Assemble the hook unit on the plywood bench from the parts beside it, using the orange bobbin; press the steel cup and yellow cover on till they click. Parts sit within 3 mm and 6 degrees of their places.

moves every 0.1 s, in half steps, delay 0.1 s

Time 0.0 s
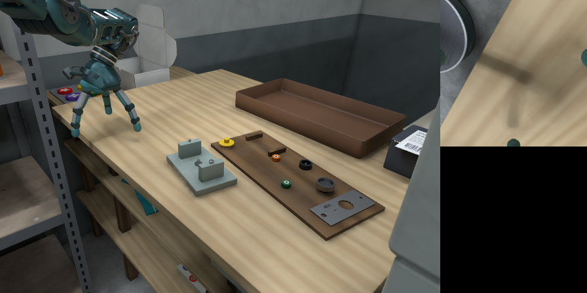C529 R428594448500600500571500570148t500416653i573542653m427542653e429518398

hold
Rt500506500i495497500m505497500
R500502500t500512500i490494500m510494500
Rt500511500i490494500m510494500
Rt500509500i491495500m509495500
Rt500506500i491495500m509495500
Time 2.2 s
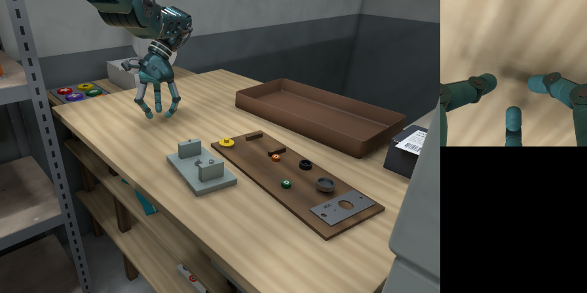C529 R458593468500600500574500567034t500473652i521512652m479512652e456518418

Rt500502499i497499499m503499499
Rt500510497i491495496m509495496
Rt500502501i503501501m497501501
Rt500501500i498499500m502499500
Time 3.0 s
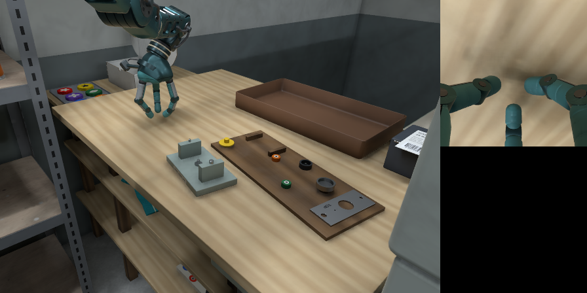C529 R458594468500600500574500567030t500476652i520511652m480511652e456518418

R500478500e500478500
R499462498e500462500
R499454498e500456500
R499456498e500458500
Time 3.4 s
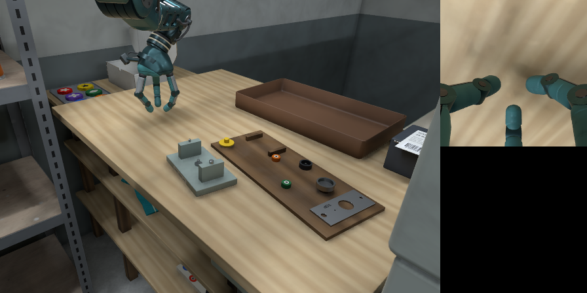C529 R458588468500600500574500567032t500475652i521512652m479512652e456514418

R500466500e500462500
R500482500e501476502
R500496500e500492500
Re500502500
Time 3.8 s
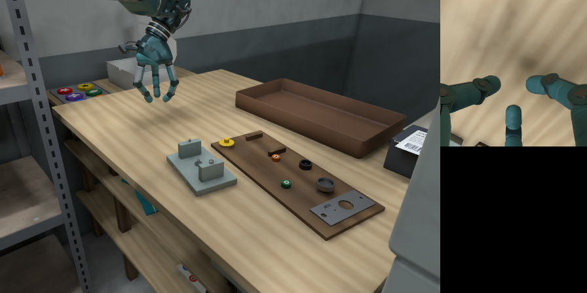C529 R458582468500600500574500567032t500475652i521512652m479512652e456506418

hold
hold
hold
R506500500500502500500
R521502499500508500500
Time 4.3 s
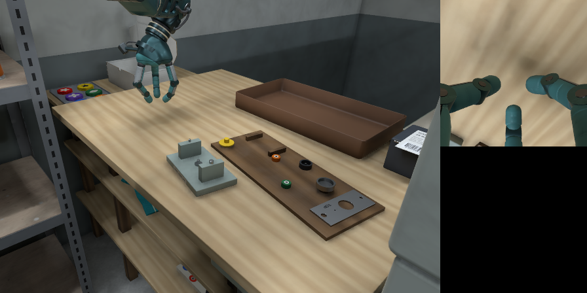C529 R458582468500600500574500567032t500475652i521512652m479512652e456507418

R545502495501518497500
R569504490503528497500
R591508482503538497500
R613508472501548496500
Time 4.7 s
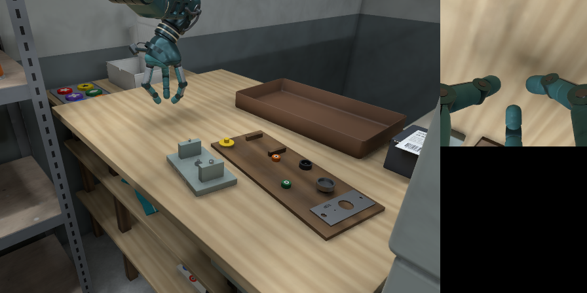C529 R466583467501600501582498558032t500475652i521512652m479512652e460508416

R628508460501556496500
R642508447502562495500
R648510432502568495500
R650508414501574497500
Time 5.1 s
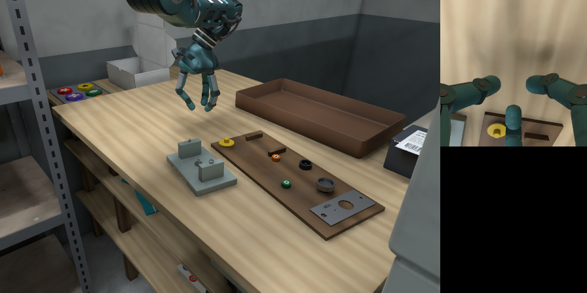C529 R496585457505600501599495516032t500475652i521512652m479512652e477513404

R646508398501576497500
R640508386501576497500
R626506378502576499500
R610504375503574501500
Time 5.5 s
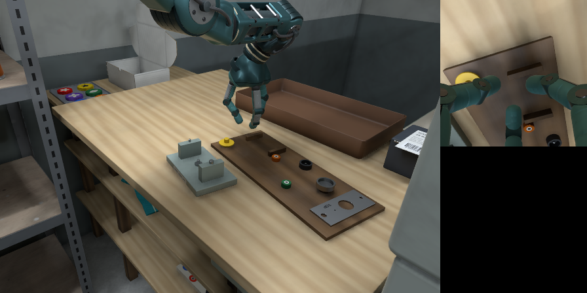C529 R523587438506600499594494468032t500475652i521512652m479512652e487516391

R595502374501570502500
R579502378501566502500
R563502386503560503500
R549500400503550501500
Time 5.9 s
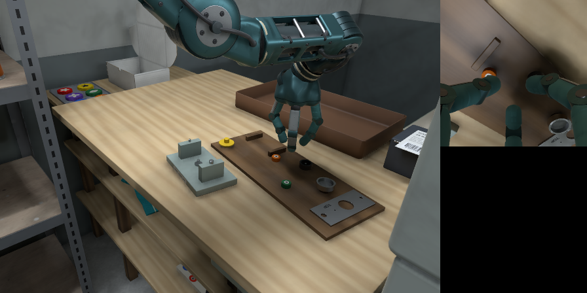C529 R545587408502600498561497421032t500475652i521512652m479512652e494522369

R535500415503540501500
R525500434501532502500
R516500456501522502500
R507500478500512500500
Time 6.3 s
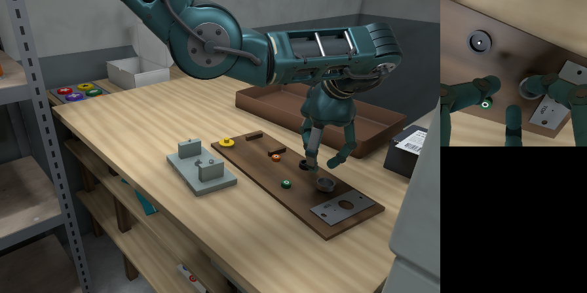C529 R552587391500600500537500407032t500475652i521512652m479512652e494523360

R502500493
hold
hold
hold
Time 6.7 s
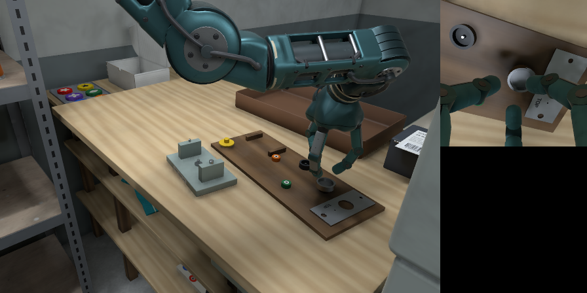C529 R552587389500600500534500406032t500475652i521512652m479512652e494524360

R503500497
R505504496
R507510495
R506516494
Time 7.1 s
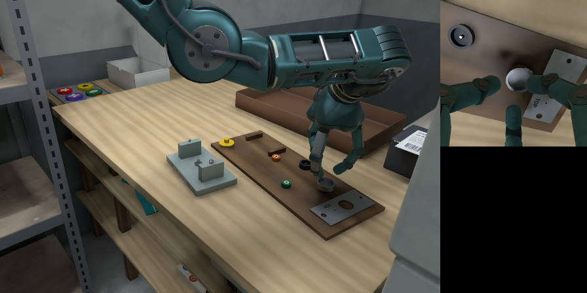C529 R553587389500600500534500406032t500475652i521512652m479512652e494523360

R506518494
R506518494
R505516496
R502514499
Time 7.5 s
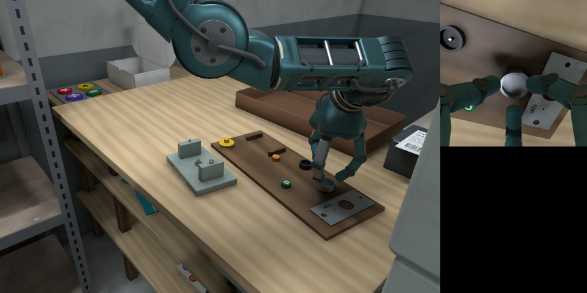C529 R554591387500600500534500406032t500475652i521512652m479512652e497521359

R500510500
hold
hold
Rt500502500i498499500m502499500
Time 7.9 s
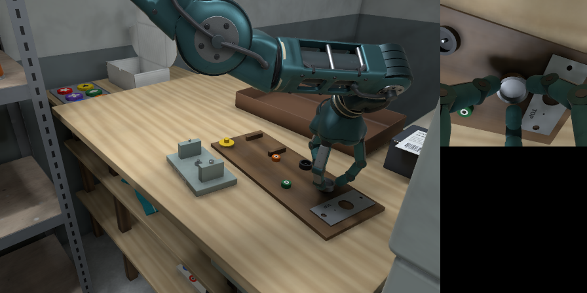C529 R554593387500600500534500406032t500475652i521512652m479512652e497521359

Rt500504500i496498500m504498500
Rt500504500
Rt500504500i496498500m504498500
Rt500505500i499500500m500500499
hold
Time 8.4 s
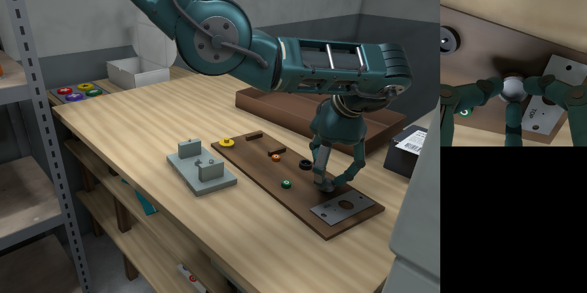C529 R554593387500600500534500406024t500480652i518510653m482510653e497521359

Rt500505500m499500500
Rt500505500
Rt500505500m499501501
Rt500505500
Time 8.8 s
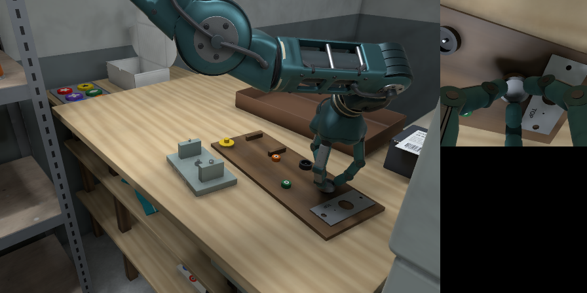C529 R554593388500600500534500406021t500485653i518510653m481511652e497521359

Rt500505500
Rt500501499i497499499m502499499
Rt500504497i493496497m507496497
Rt500506496i489494495m510494496
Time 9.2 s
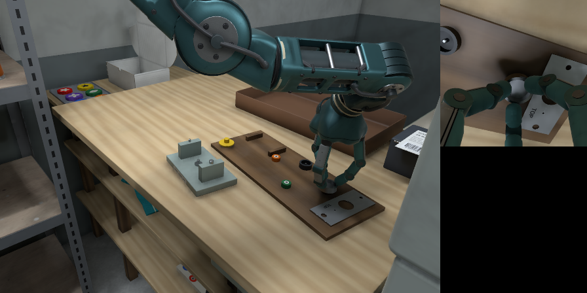C529 R554593388500600500534500406020t500488653i519511653m481511653e497521359

Rm509495496
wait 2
R500500500
R500498500
R500494500t500505498i491495496m508496497
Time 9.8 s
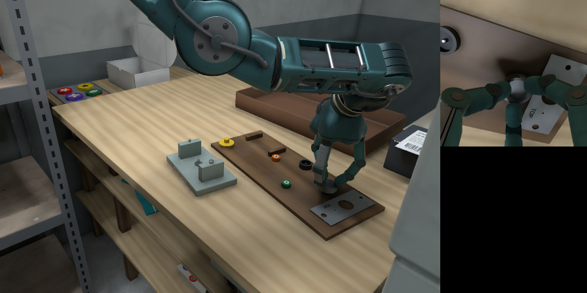C529 R554593387500600500534500406020t500488652i519511653m482510652e497521359

R498488501t500504498i492495497m506496497
R492482503500502500500
R485476505500504500500
R469472509500510500500
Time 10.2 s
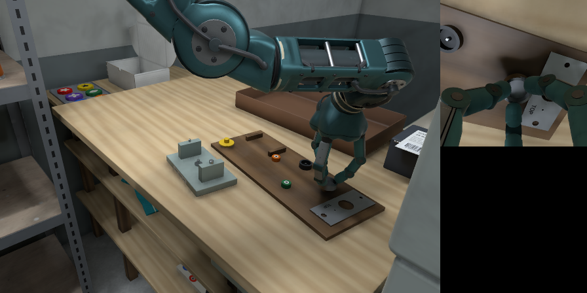C529 R554590388500600500533500406020t500488652i519511653m482510652e494524359

R454470514500514500500
R435468519500520500500t500505498i491495496m507496497
R420468525500524500500t500506497i490494495m508495496
R406474528500528500500m509495496
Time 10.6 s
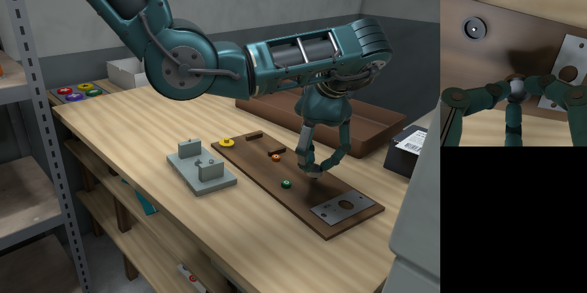C529 R543584391500600500522500402020t500488652i519511653m482510652e480534359

R398482530500530500500
R396486531500532500500
R396486531501532502500
R396486531501532502500
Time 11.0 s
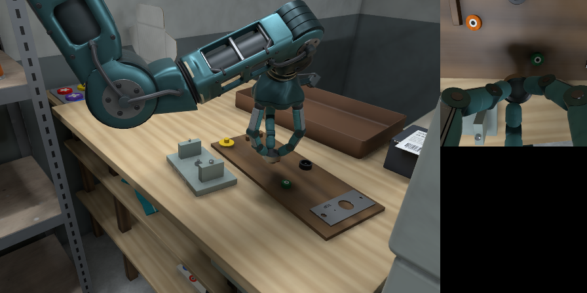C529 R521580398501600500500500400020t500488652i519511653m482510652e460542358

R398488530500532500500
R404496528500530500500
R413506525500528500500
R428518519501522502500
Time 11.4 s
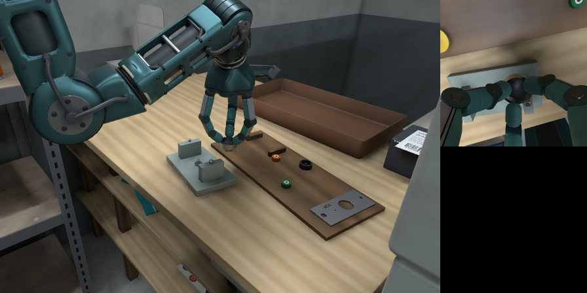C529 R503578403500600499480500402020t500488652i519511653m482510652e447544354

R444524516503518501500
R464526511502512499500i491495496m508496497
R479526507500506500500t500504498i492496496m506496497
R491522503
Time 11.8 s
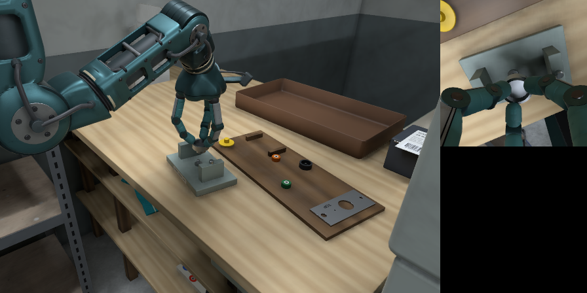C529 R490583407501600500466500406020t500488652i519511653m482510653e437545348

R496514501
hold
hold
hold
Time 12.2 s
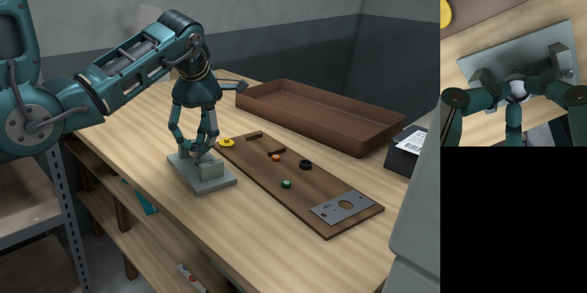C529 R489586408500600500466500406020t500488652i519511653m482510652e437545347

R502504499
R502508499
R502508499500502500500
R503506501
R503504501
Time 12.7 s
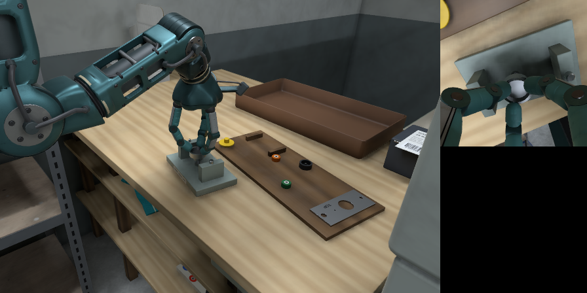C529 R490587408500600500465500406020t500488652i519511653m482510652e437545347

R500504500
R500508500
R500512500
R500514500
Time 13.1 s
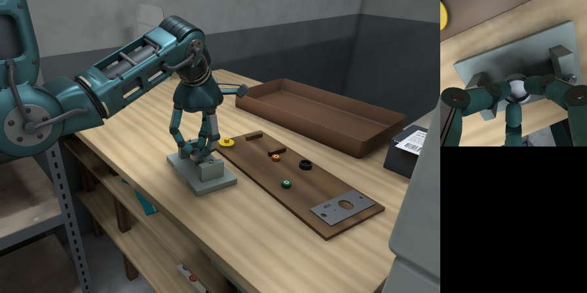C529 R490588408500600500465500406020t500488652i519511653m482510652e437545347

R499518498
R499520498
R499524498t500505498i491495497m508495497
R499528498t500506497i490494496m509495496
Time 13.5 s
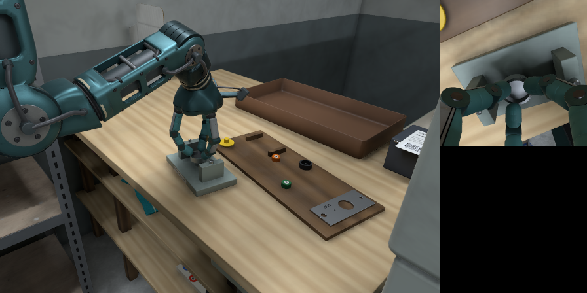C529 R490590408501600501465501406020t500488652i519511652m482511652e436545347

R499530498
hold
hold
R499524498
R499518498
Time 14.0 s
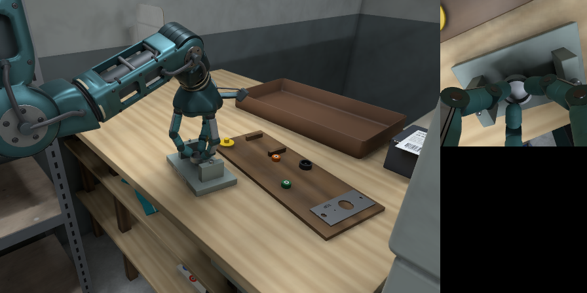C529 R490590408501600501465501406020t500488652i519511652m481511651e436545347

R499512498
R499508498
R499502498
R499498498
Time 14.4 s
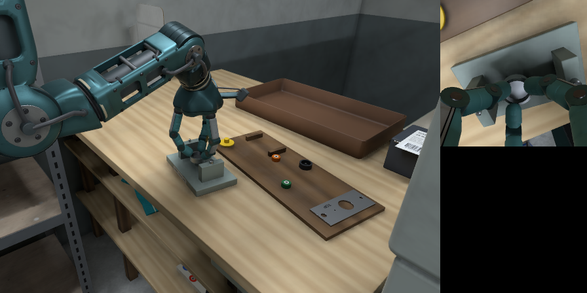C529 R490590408501600500465500406020t500488652i519511652m482511652e436545347

Rt500502498i493496497m507496497
Rt500495500i498499499m502499499
Rt500490501i501501500m499501500
Rt500489501i502501500m498501500
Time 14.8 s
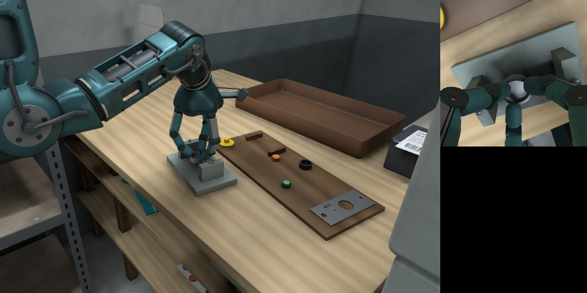C529 R490590408500600500465500406020t500487651i518511652m482511652e436545347

Rt500493501
R503498501
R509492501
R518486502
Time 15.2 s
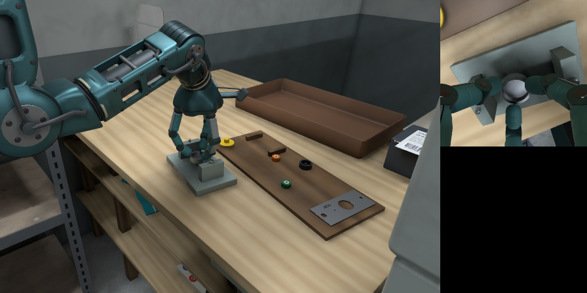C529 R490589408500600500465500406030t500476653i520512652m480512652e437545347

R532484501
R549486501t500497500i503502500m497502500
R567488503t500496500i504502500m496502500
R582492504
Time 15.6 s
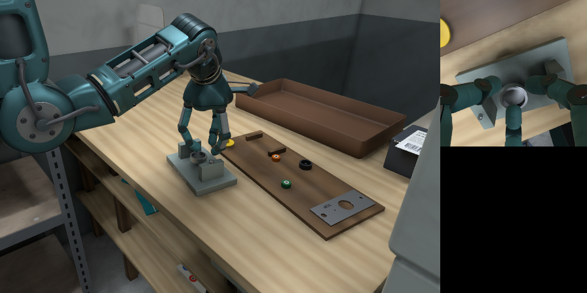C529 R498586408500600500465500406033t500475653i521512652m479512652e443545353

R593500505
R599508505
R601510504
R601510502
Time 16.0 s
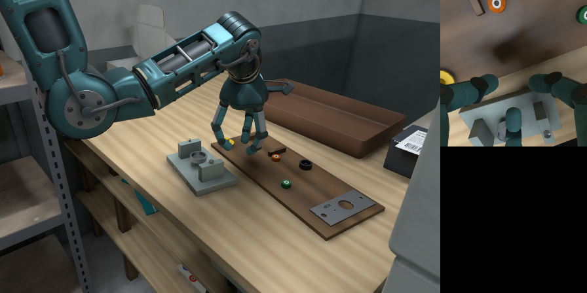C529 R515586408500600500465500406038t500472653i524514652m476514652e454543358

R601512502
R599512503
R587510505
R572508504
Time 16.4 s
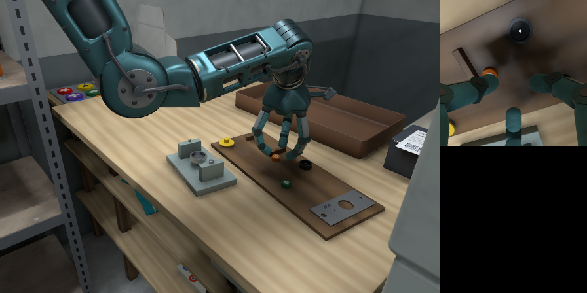C529 R539589409500600500465500406038t500472653i524514652m476514652e475535365

R554506502
R537504502
R519502500
hold
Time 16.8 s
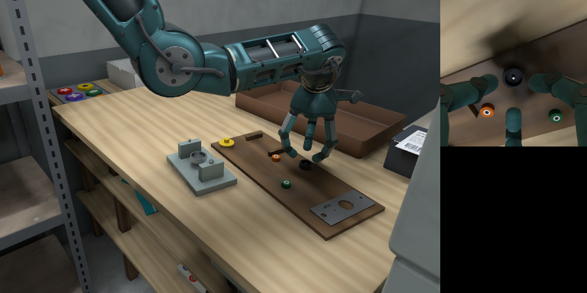C529 R549590409500600500465500406038t500472653i524514652m476514652e483530367

hold
hold
R498508501
R498516501
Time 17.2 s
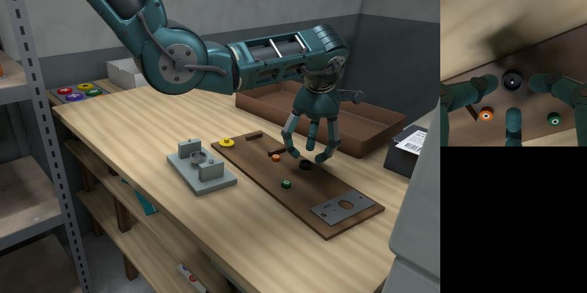C529 R550590409500600500465500406038t500472653i524514652m476514652e482531367

R498520501
R501520502t500503500i498499500m502499500
R501520502t500505500i496498500m504498500
R498516501t500505500
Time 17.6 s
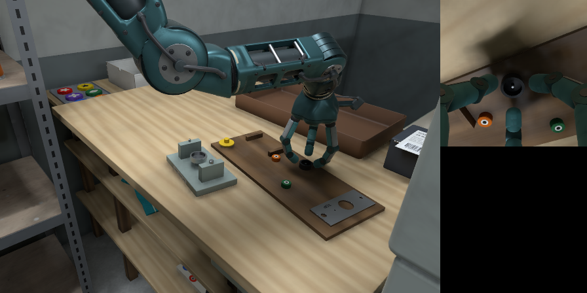C529 R549594409500600500465500406038t500473653i524514652m476514652e483530367

R498510501t500505500i496498500m504498500
Rt500505500i496498500m504498500
Rt500505500i496498500m504498500
Rt500506500i496498500m504498500
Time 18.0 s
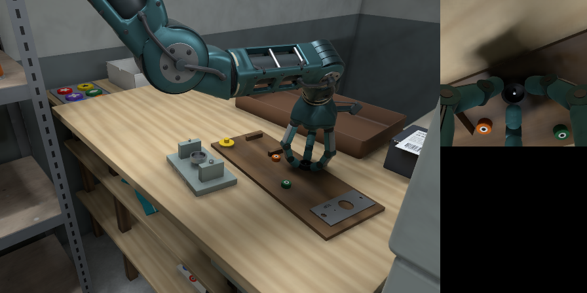C529 R549597409500600500465500406026t500480653i519511653m481511652e483530367

Rt500503498i497498498m503498498
Rt500505497i493496497m506496497
hold
R493492498
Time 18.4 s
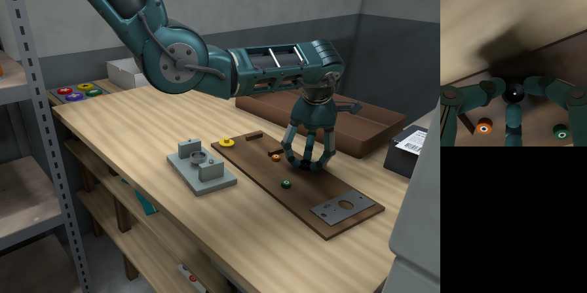C529 R549596409500600500465500406024t500481653i518511652m482511652e483530367

R482482498i494497497
R465476498
R448474497
R431470497
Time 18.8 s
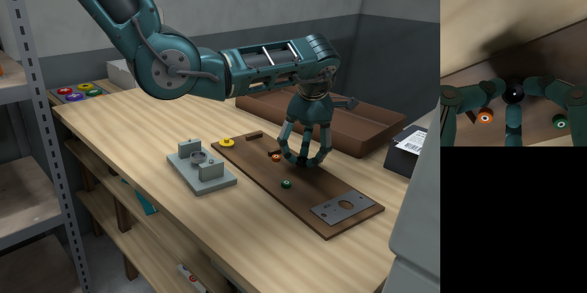C529 R546593409500600500465500406024t500481652i518510652m482511652e479533366

R418470496
R404476494
R397484492
R395486493
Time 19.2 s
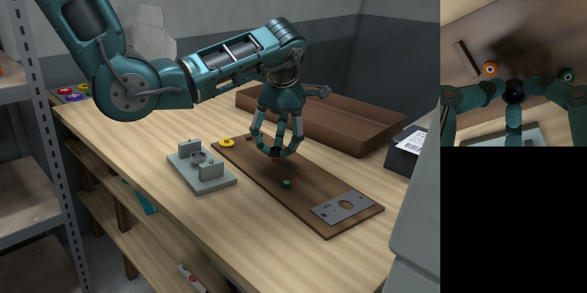C529 R526587408501600500465500406024t500481652i518510652m482511652e460541360

R395488493
R398490494
R402496495
R415502494
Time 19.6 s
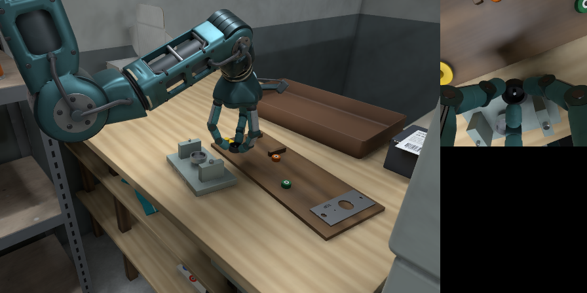C529 R507585407501600500465500406024t500481652i518510652m482511652e447544355

R432508495
R450510497
R468512499
R485512499
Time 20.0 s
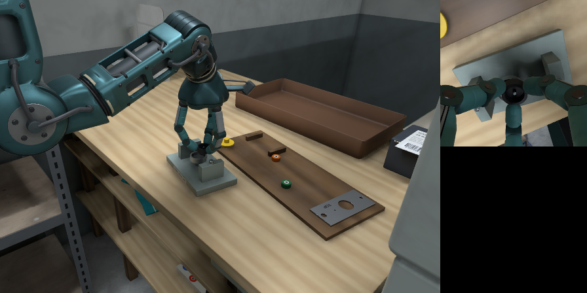C529 R491586406501600500465500406024t500481652i518510652m482511652e436545347

R496510499
R500506500
hold
hold
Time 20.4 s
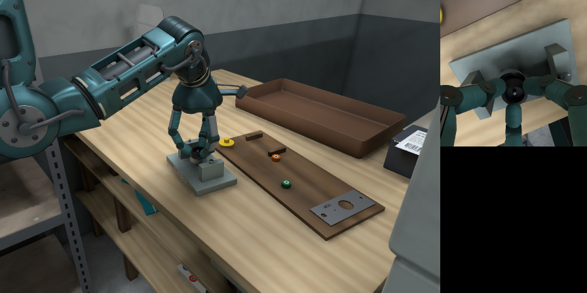C529 R490588406500600500465500406024t500481652i518510652m482511652e436545346

hold
R501500504
hold
R501500504
R501500504
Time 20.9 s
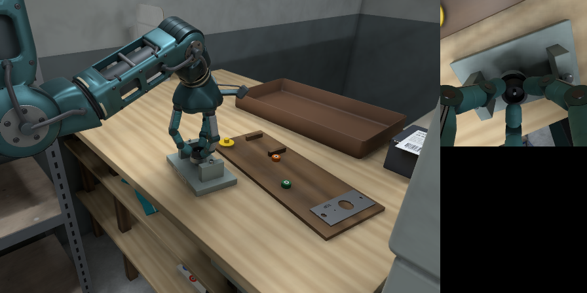C529 R490588407500600500465500406024t500481652i518510652m482511652e436545347

R501502504
R501504502
R500506500
R499506498
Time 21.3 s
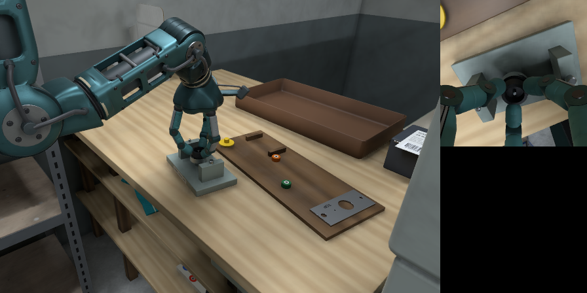C529 R490589407500600500465500406024t500481652i518510652m482511652e436545347

R499504498
R500504500
hold
hold
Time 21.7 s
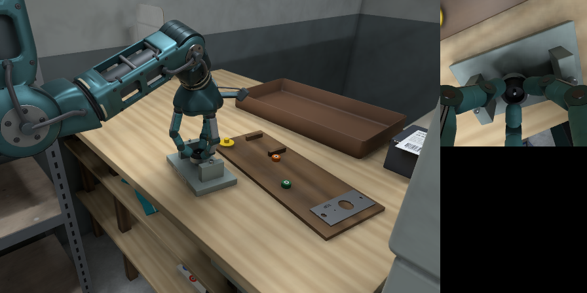C529 R490590407500600500465500406024t500481652i518510652m482511652e436545347

R500500500
Rt500504498i494498497m506497497
Rt500503499i495498498m505498498
Rt500501500i498499500m502499500
Rt500499500i501500500m499500500
Ri501501500m499501500
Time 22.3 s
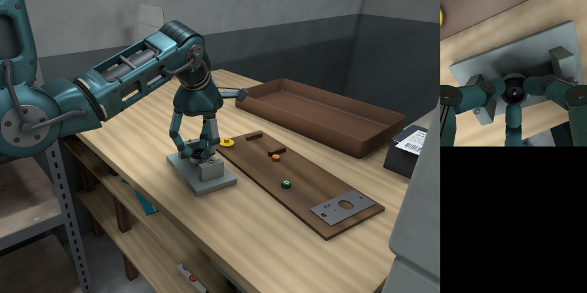C529 R490590407500600500465500406025t500480653i519511652m481511653e436545347

Rt500498500i502501500m498501500
Rt500498500i502501500m498501500
Rt500494500i504502500m496502500
Ri502501500m497501500
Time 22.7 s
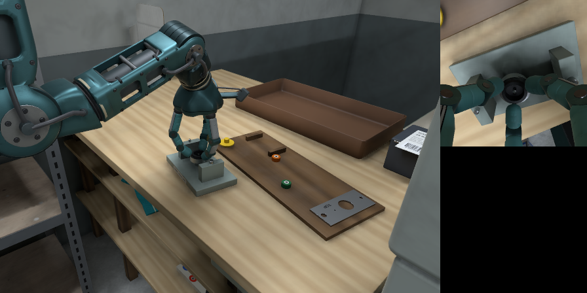C529 R490590407500600500465500406029t500479653i520512652m480512653e436545347

Ri502501500
hold
hold
R504490501500502500500
R511482502500504500500
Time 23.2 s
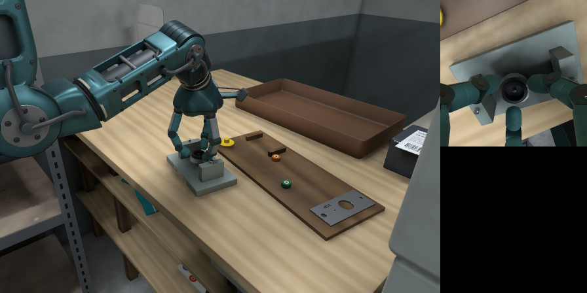C529 R490590407500600500465500406036t500473653i523513652m477513653e436545347

R526480508500508500500
R542482510500512500500t500503500i498499500m503499500
R558484513500516500500t500503499i497498499m504498499
R572490517500520500500t500505498i493496497m507496497
